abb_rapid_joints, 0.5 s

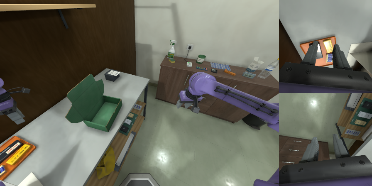R joints 106 66 84 118 -56 -106 86, 480 -254 183, 21 0 -98, 0 100 0, 39. L joints 153 44 -24 69 -2 -93 134, 396 645 174, -21 -3 -98, -64 -76 15, 40. Torso joints 751. Base. Head 0 44. Camera 132 1 621, 72 0 -69, 0 -100 0
T_ROB_R: MoveAbsJ [106.0,66.2,84.3,118.3,-56.0,-105.9,85.6], vmax, fine, tool0;
T_ROB_R: g_MoveTo 38.8;
T_ROB_L: MoveAbsJ [153.3,44.0,-24.4,68.7,-2.2,-93.1,133.8], vmax, fine, tool0;
T_ROB_L: g_MoveTo 39.8;
Set_torso [750.7];
Set_base [0.0,0.0,0.0];
Set_head [0.1,43.9];

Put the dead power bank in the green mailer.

T_ROB_R: MoveAbsJ [106.0,66.2,84.3,118.2,-56.1,-105.9,85.5], vmax, fine, tool0;
T_ROB_L: MoveAbsJ [152.7,44.6,-39.5,67.8,-6.9,-82.3,138.1], vmax, fine, tool0;
Set_base [-0.1,0.0,0.0];
